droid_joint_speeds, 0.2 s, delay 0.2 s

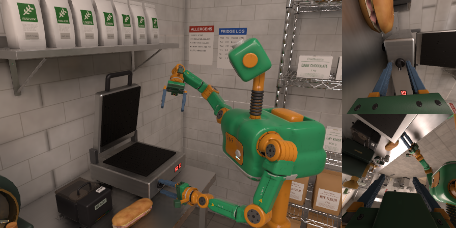R joints 26 106 7 82 -28 99 -66, 298 -272 385, 32 72 -61, -95 27 -17, 80. L joints 13 7 -59 83 -10 -3 -64, 375 -160 56, 56 -81 -15, 10 -11 99, 40. Torso joints 886. Camera 583 780 687, -24 -92 -29, -97 25 0

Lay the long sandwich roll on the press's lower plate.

[-0.02, 0.00, 0.01, 0.00, 0.00, 0.00, -0.01, 0.00, 0.01, 0.01, 0.00, -0.01, 0.02, 0.02, 0.02, 0.51, 0.000]
